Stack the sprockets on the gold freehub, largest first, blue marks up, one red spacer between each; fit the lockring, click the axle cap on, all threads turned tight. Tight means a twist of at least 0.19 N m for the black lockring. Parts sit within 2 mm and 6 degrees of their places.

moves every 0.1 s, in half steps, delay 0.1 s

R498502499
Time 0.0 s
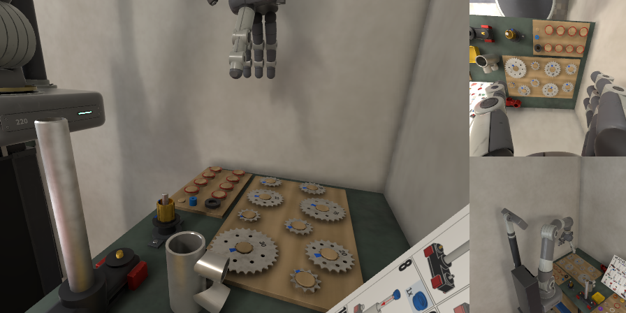C518 R508497391500600500532500595152t500408676i530590678m500590678r470590678e415394370

Ri500503499r500503499
Ri500513494r500513494
R499500496i500520490r500520490
Ri500527483r500527483
Ri500521485r500521485
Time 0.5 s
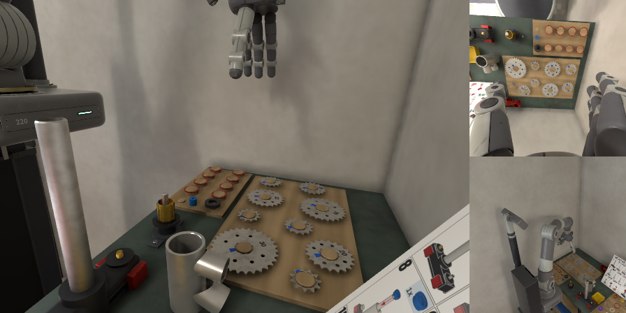C518 R508497391500600500532500595152t500408676i530602673m500590678r470602673e415394370

Ri500513489r500513489
Ri500507494r500507494
hold
hold
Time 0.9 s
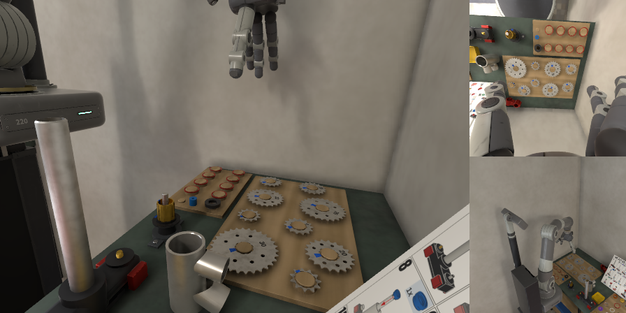C518 R508497391500600500532500595152t500407676i530623658m500590678r470623658e415394370

R499502496
R498502494 B500500501
B500500503
R498500494 B500500504
R500500494500502500500 B500500505
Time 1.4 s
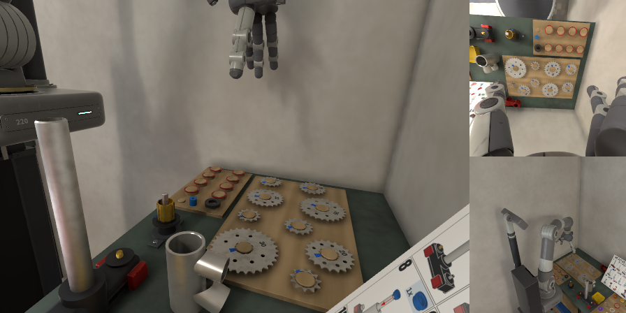C518 R508497391500600500532500595152t500407676i530625657m500590678r470625657e415394370

R500502492 B500500506
R501502487500502500500 B499500508
R500502485 B499500509
R500500484500502500500 B500500509
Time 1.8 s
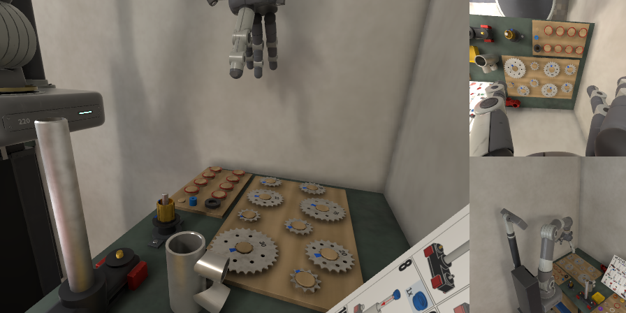C518 R507497392500600500531500595152t500407676i530625657m500590678r470625657e415394370

R502502483500504500500 B500500510
R503502479500504500500 B499500512
R501500477500504500500 B499500513
R501500477500504500500 B500500514
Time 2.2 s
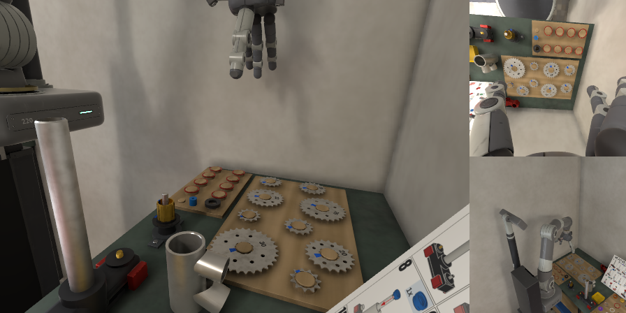C518 R507497393500600500531500595152t500407676i530625657m500590678r470625657e415394371

R504502474500506500500 B500500514
R504502472500506500500 B499500515
R502500469500506500500 B499500516
R502500469500506498500 B499500518
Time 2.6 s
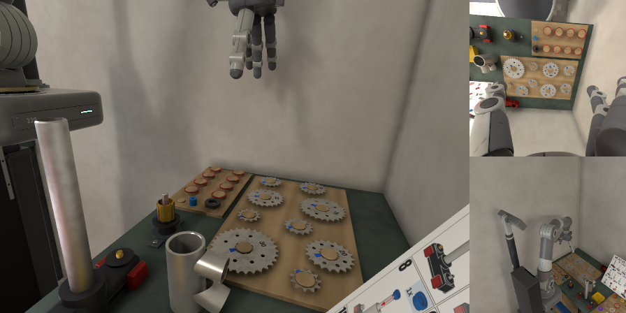C518 R507497394500600500530500595152t500407676i530625657m500590678r470625657e415394372

R506502466500506498500 B499500519
R504502465500506500500 B499500519
R505500463500508500500 B499500519
R505500461500508500500 B499500520
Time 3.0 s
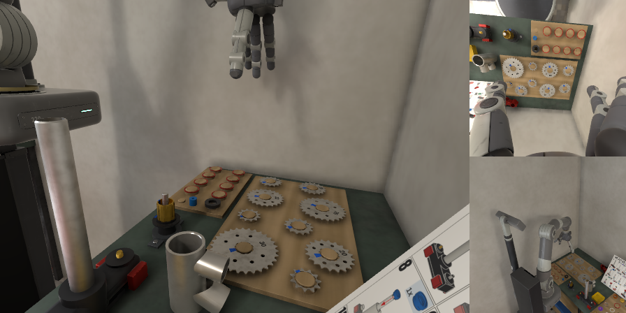C518 R507497395500600500529500596152t500407676i530625657m500590678r470625657e415394373

R505500459500508500500 B499500521
R504502461500508500500 B499500522
R505502459500508500500 B499500522
R505500458500508500500 B499500523
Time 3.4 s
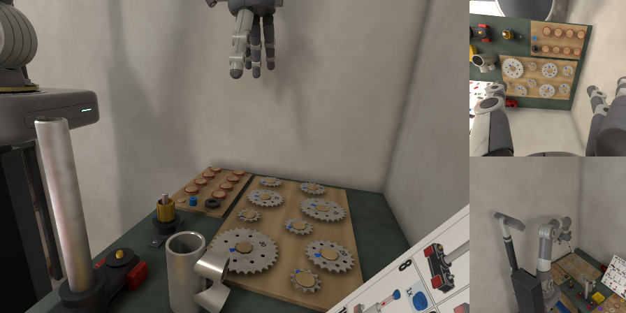C518 R507497395500600500529500596152t500407676i530625657m500590678r470625657e415394375

R504500458500508500500 B499500523
R503500460500510500500 B499500523
R503500460500510498500 B499500524
R504498458500510498500 B499500524
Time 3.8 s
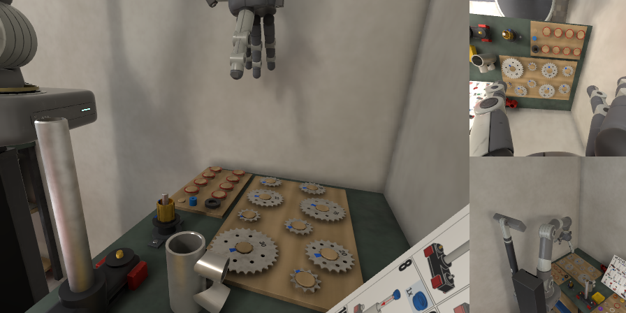C518 R507497395500600501529500596152t500407676i530625657m500590678r470625657e414394377

R501498458498508500500 B499500524
R502500458498508500500 B499500525
R505502454500510500500 B499500525
R508500450500510500500 B499500524
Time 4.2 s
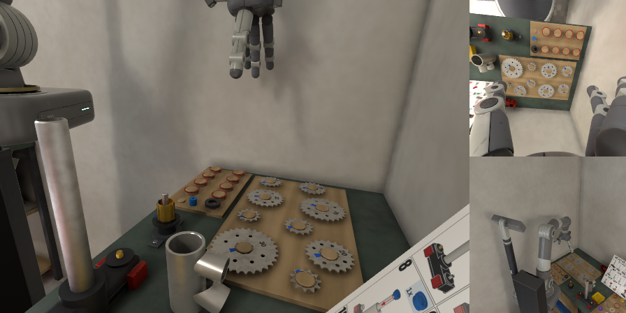C518 R507497396500600500528500596152t500407676i530625657m500590678r470625657e413394378

R509500447500510500500 B499500524
R506502450500510500500 B499500525
R504500456500510500500 B499500525
R505500454498510500500 B499500524
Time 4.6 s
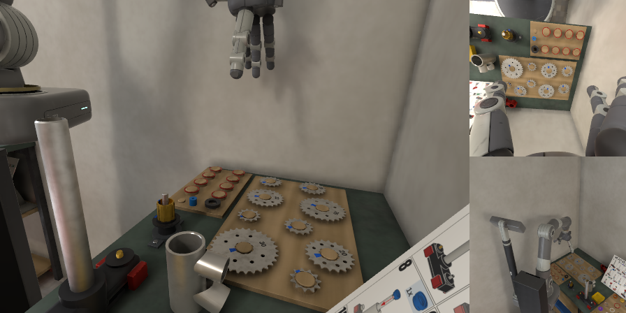C518 R507497396500600500529500596152t500407676i530625657m500590678r470625657e413394380

R509502451498510500500 B499500523
R507502453500510500500 B499500523
R506500454500510498500 B499500523
R505500454500510498500 B499500523
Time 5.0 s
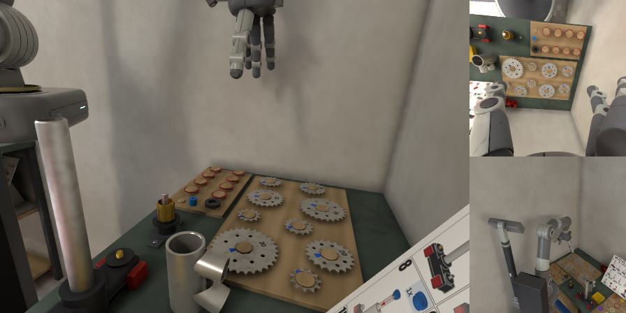C518 R507497395500600500529500596152t500407676i530625657m500590678r470625657e413394381

R505500456500508500500 B499500522
R508502456500508500500 B499500522
R506502456500510500500 B499500521
R505502458500510500500 B499500520
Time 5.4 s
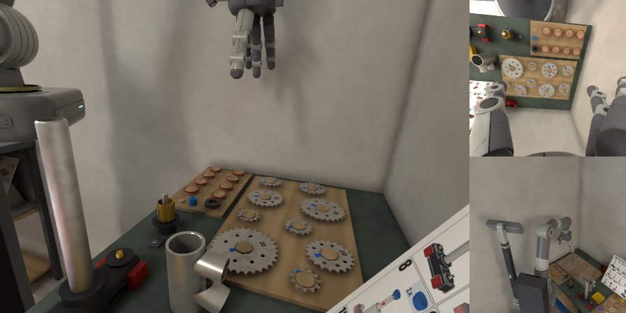C518 R507497395500600500529500596152t500407676i530625657m500590678r470625657e412394382

R505500459498508499500 B499500519
R505500460498508499500 B499500519
R503500461500508500500 B499500519
R503502463500506500500 B499500518
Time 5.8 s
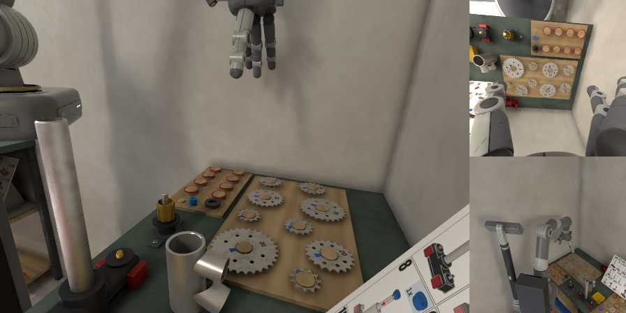C518 R507497394500600500530500595152t500407676i530625657m500590678r470625657e412394383

R505502465500506500500 B499500516
R505500465500508500500 B500500515
R504500465500508500500 B500500515
R503502469500506500500 B499500514
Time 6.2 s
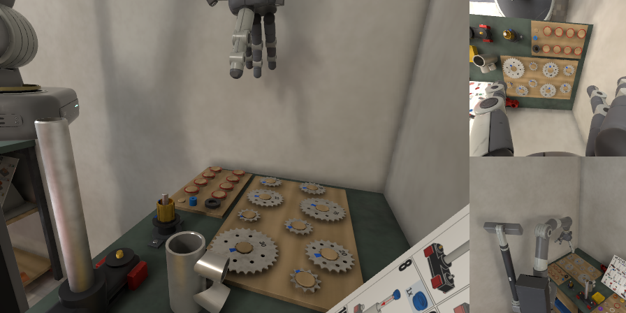C518 R507497393500600500531500595152t500407676i530625657m500590678r470625657e412394384

R502502472500506500500 B499500512
R502500472500506500500 B500500511
R503500475498504499500 B500500511
R501502479498504499500 B499500510
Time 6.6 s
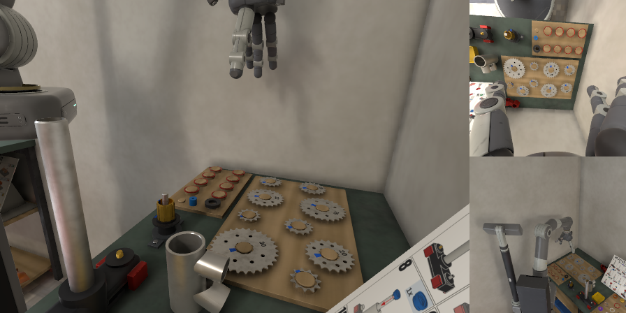C518 R508497392500600500531500595152t500407676i530625657m500590678r470625657e412395385

R499500479500504500500 B499500508
R500500478500504500500 B500500507
R501502480500504500500 B500500506
R500502487 B500500505
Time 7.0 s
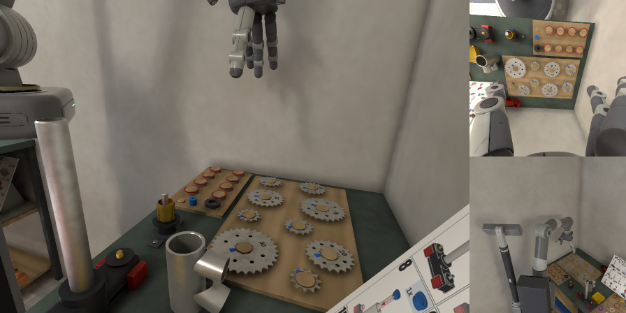C518 R508497391500600500532500595152t500407676i530625657m500590678r470625657e412395385

R499500488501502498500 B500500503
R498502490 B500500502
R498502490500502500500
hold
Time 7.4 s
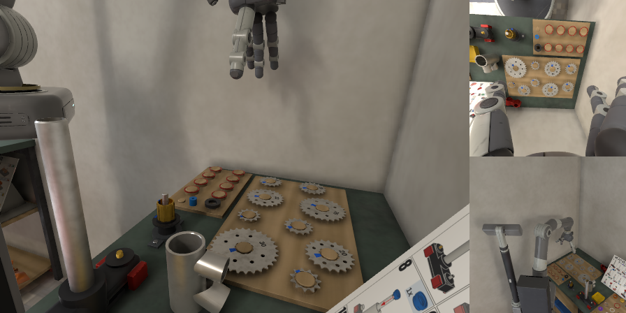C518 R508497390500600500532500595152t500407676i530625657m500590678r470625657e412395385

R498500495
R498502495
hold
hold
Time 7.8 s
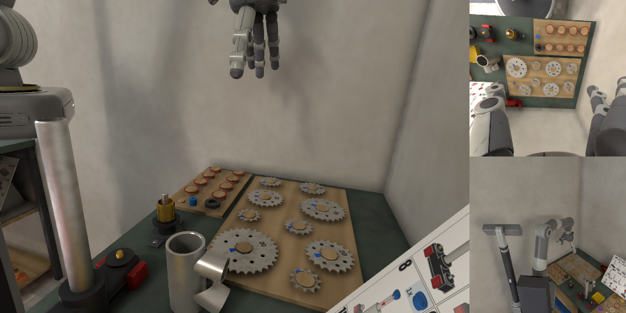C518 R508497389500600500533500595152t500407676i530625657m500590678r470625657e412395385

hold
R498506499
R498520499e515524506
R496538498e515542506
R496548498e516550504
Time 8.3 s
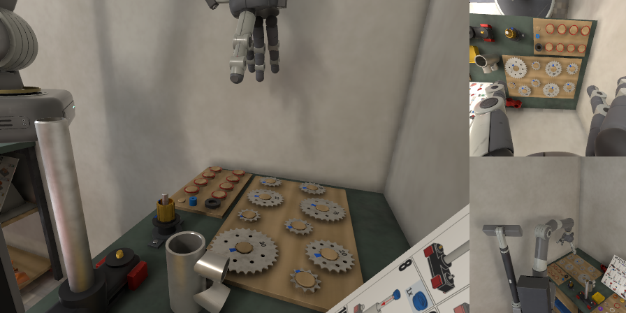C518 R508500389500600500533500595152t500407676i530625657m500590678r470625657e413396385

R498550499e518548505
R498544499e516546504
R497540501e513546505
R496530498e512546504
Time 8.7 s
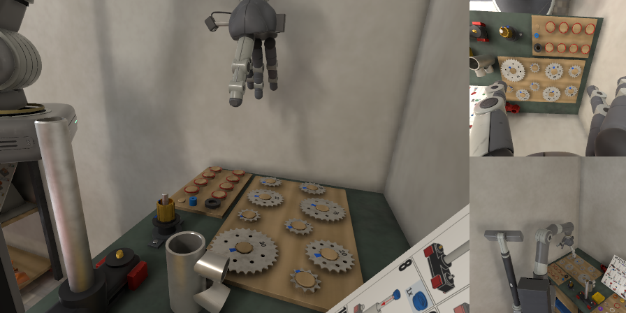C518 R508510389500600500533500594152t500407676i530625657m500590678r470625657e413406385

R496516498e512532504
R498504499
hold
hold
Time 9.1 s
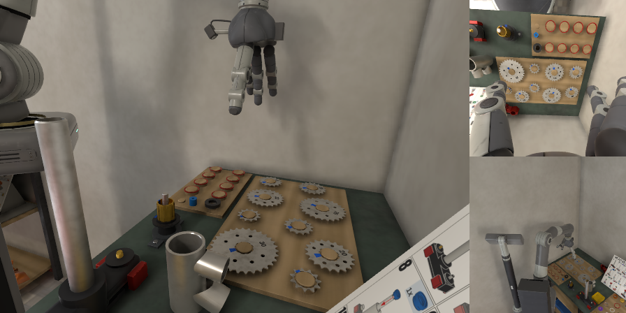C518 R508513389500600500533500595152t500407676i530625657m500590678r470625657e412411385

hold
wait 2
R497504496500498500500
R498506492
R499510488499496502500
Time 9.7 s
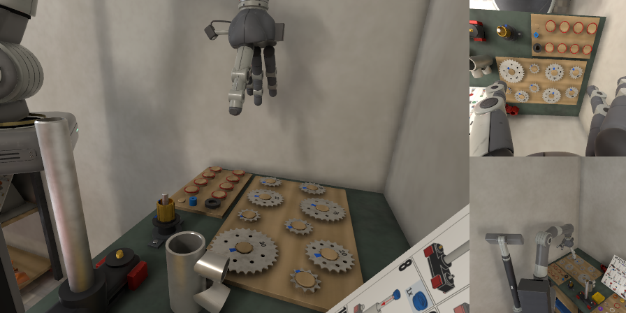C518 R508514389500600500532500595152t500407676i530625657m500590678r470625657e412411385

R499514484497494501500
R500516482497492501500e523510494
R499518477497490501500e526510489
R499520472496490503500e528510490
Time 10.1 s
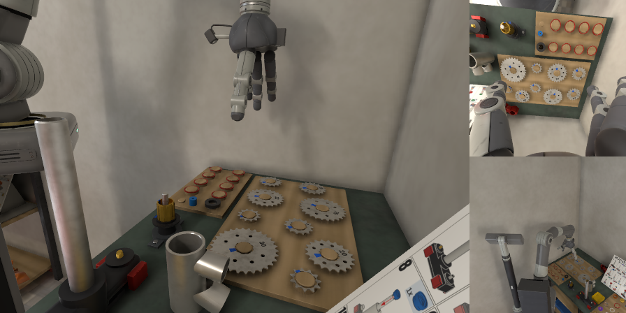C518 R508516386499600499528502596152t500407676i530625657m500590678r470625657e414412384

R499524472498488504500e531512489
R498528470498486504500e530512486
R498528465498486504500e529512484
R499528463498484504500e531512480
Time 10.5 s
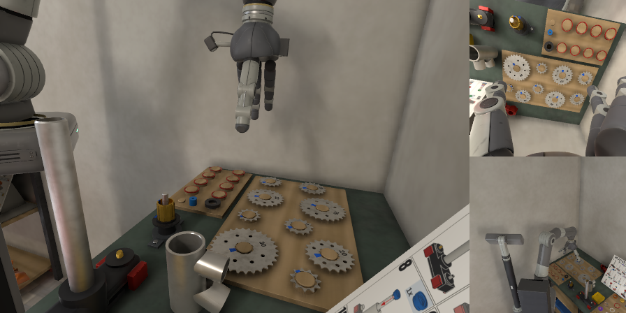C518 R508521380497600496519504598152t500407676i530625657m500590678r470625657e417413380

R497530462498484504500e530512477
R496530461499484502500e527514474
R496530461499482502500e527514471
R496530461501480503500e528516469
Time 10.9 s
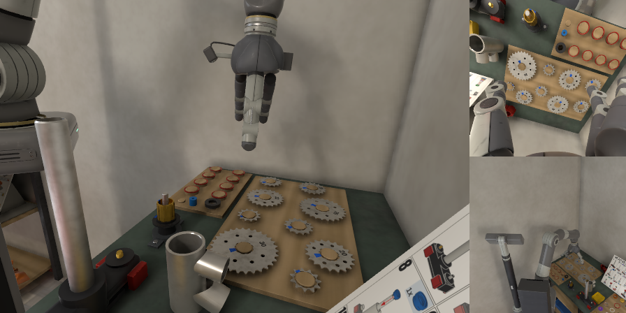C518 R508528372495600495506506600152t500407676i530625657m500590678r470625657e421414375

R496530461501480503500e527516467
R496528461501480503500e523516465
R495526463502482501500e521514464
R496526464503482499500e518514462
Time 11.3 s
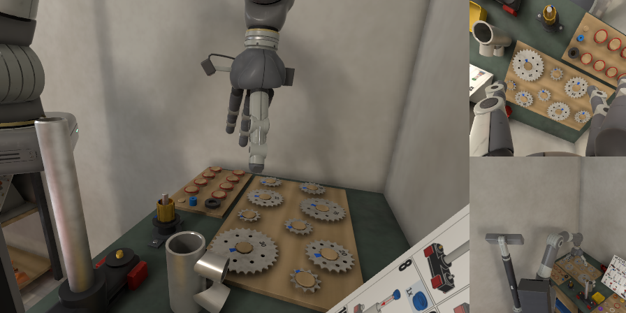C518 R508534363493600494490505599152t500407676i530625657m500590678r470625657e424417368

R495524463503480499500e516516461
R494522465503480499500e514516460
R495518468503482499500e512516461
R495516470505484498500e509516462
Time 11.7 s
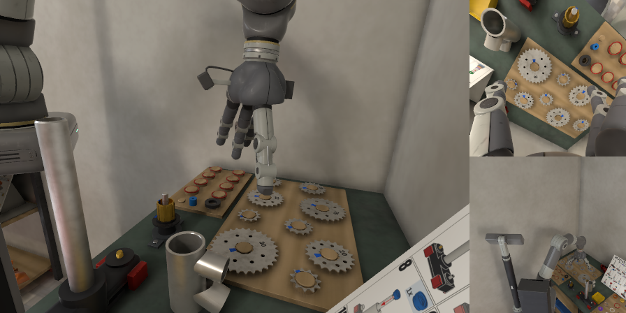C518 R507539356494600495475503597152t500407676i530625657m500590678r470625657e425418359

R497514471504484497500e508514464
R498512474504484497500e507514465
R497510476504486497500e504514466
R496508478502488496500e503512468
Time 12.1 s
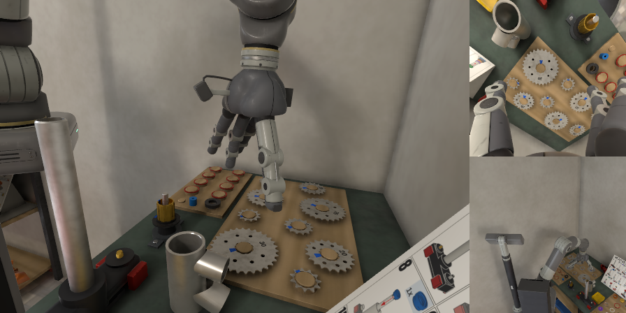C518 R507542350496600497463501593152t500407676i530625657m500590678r470625657e424420351

R497506480502490496500e503510472
R498506483502490496500e503512477
R499504486502490496500e504512480
R498502487502492496500e505510482
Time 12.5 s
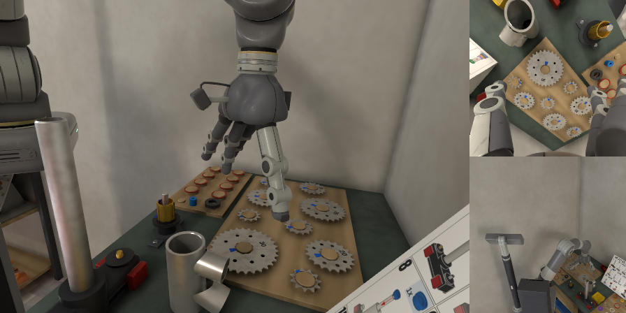C518 R507543345498600499455500589152t500407676i530625657m500590678r470625657e422422345

R497502489e508508486
R498502492501498498500
hold
R498502499500498500500
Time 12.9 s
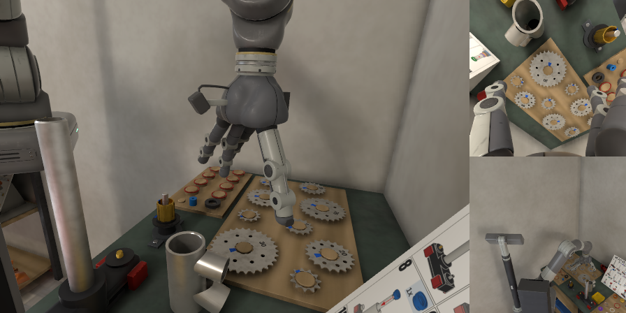C518 R507544343500600500451500587152t500407676i530625657m500590678r470625657e421422342

hold
hold
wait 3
R496500500
hold
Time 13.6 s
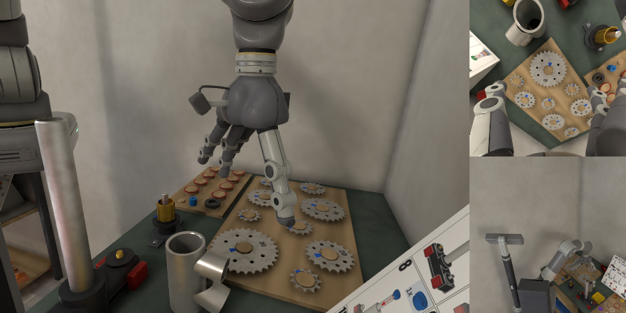C518 R507544343500600500451500587152t500407676i530625657m500590678r470625657e421422342

R496502500
hold
hold
hold
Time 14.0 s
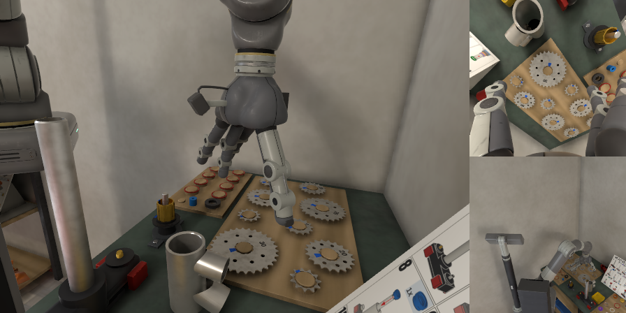C518 R507544343500600500451500587152t500407676i530625657m500590678r470625657e421422342

R497514501t500507500m500493500
R497526501t500512500m500488500
R497528501t500511500m500489500
R497524501t500509499m500490499
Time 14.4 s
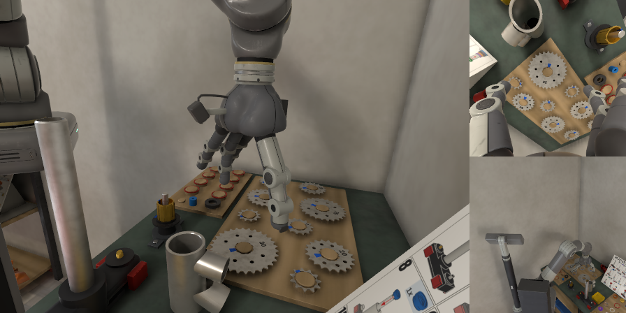C518 R506548343500600500451500587141t500416677i530625657m500580679r470625657e422423342

R496520500t500507499m500489499
R496518498t500507500m500489500
R498516499t500507500m500495500
R498518499t500507500m500495500
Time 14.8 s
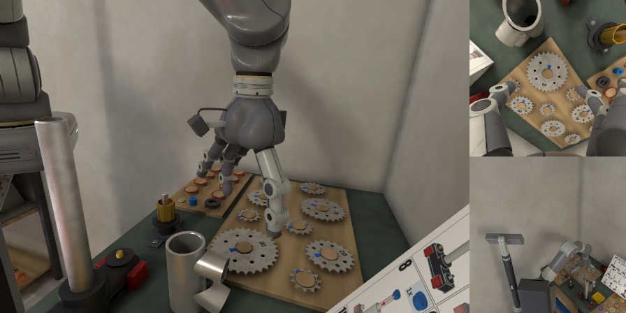C518 R506552344500600500451500587119t500425676i530625657m500567678r470625657e424424341

R497518501t500508500
R497516501t500499500i500499501m500493500r500499501
R498516499t500510501i500494505m500477500r500494505
R498518499t500503499i500500501m500501500r500500501
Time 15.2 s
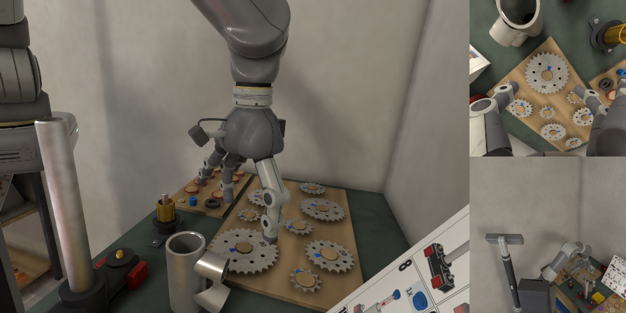C518 R506555344500600500451500587107t500430676i530624657m500561678r470624657e426426340

R498518499t500503499m500501500
R496518498m500511500
R496516498
R498516499i500501499r500501499
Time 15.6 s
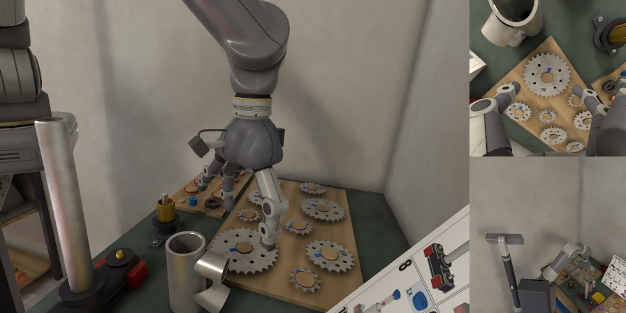C518 R506559344500600500451500587103t500434676i530624658m500560678r470624658e428427339

R498518499
R498518499
R498520499
R497520501
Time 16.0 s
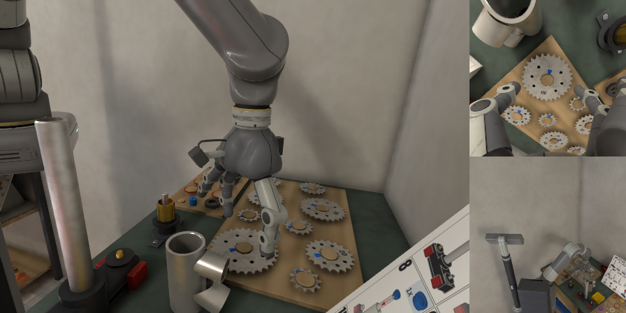C518 R506563344500600500451500587105t500435676i530624657m500563678r470624657e429429338

R497514501
hold
hold
hold
R498514499
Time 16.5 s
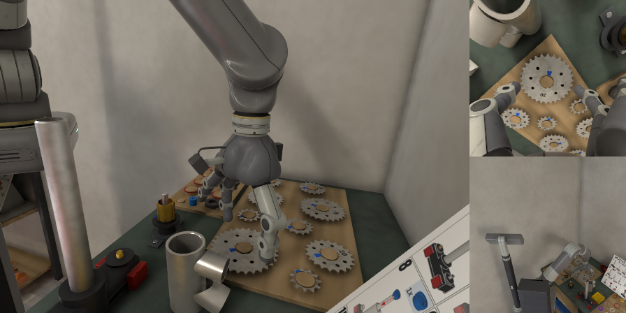C518 R506565344500600500451500587105t500435676i530624657m500563678r470624657e431430337

R496526498
R496524500
R497516501501500498500
R497510501
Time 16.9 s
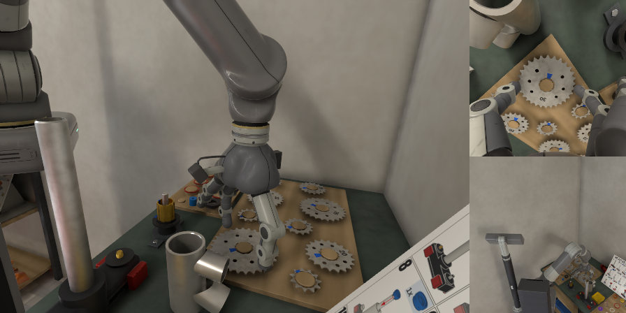C518 R506569344500600500451500587105t500435676i530624657m500563678r470624657e433432337

R498506499
R498504499
Rt500506500m500501500
hold
hold
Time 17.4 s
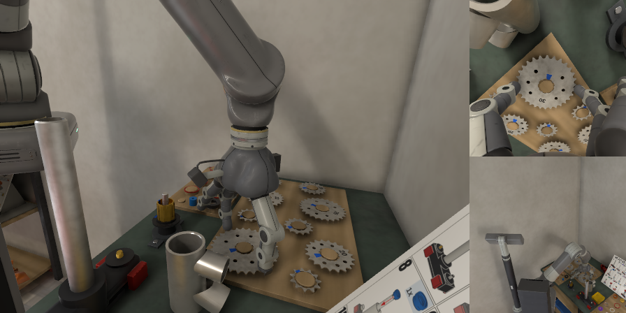C518 R506570344500600500451500587104t500436676i530624657m500564678r470624657e433432336

Rt500509501
Rt500502500i500499501m500494500r500499501
Rt500502500i500495504m500491500r500495504
Rt500501500i500494505r500494505
R498502499t500504500i500493506m500491500r500493506
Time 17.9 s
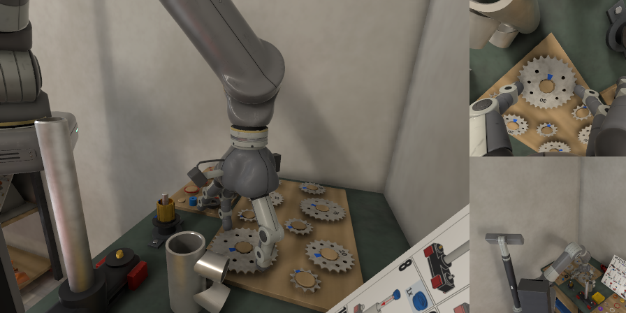C518 R506570344500600500451500587099t500440676i530623658m500562678r470623658e433432336

R498500499t500506500i500493505m500490500r500493505
R498498499t500508500i500492506m500489500r500492506
R498498499t500509500i500492505m500489500r500492505
R498494499t500510500i500492505m500487500r500492505
